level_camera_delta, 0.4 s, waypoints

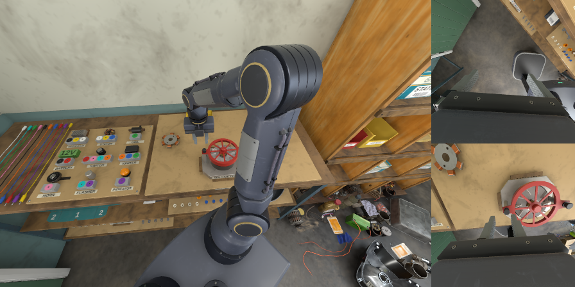R -62 529 427, 0 100 0, 100 0 8, 34. L -564 414 -113, 0 100 0, 73 0 68, 110. Base. Head -43 52. Camera 740, 0 79 61, 100 0 0

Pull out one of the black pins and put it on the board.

R510552496500497500500 L500500500500500500500 B500500500
